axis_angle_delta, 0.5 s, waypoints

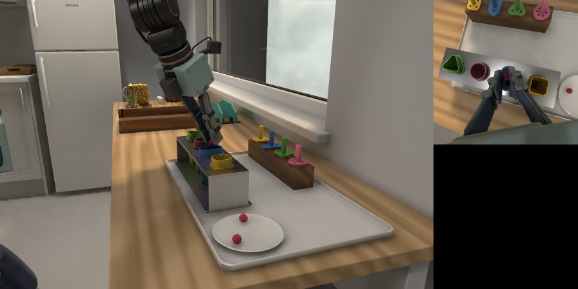R 477 -102 133, 47 8 -88, 16 -99 -1, 15. Camera 64 -686 323, 57 77 -29, 81 -59 -1

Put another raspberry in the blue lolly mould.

position: -0.2 0.0 -0.5; rotation: -0.98 0.15 0.12 0.1; gripper: 1.4
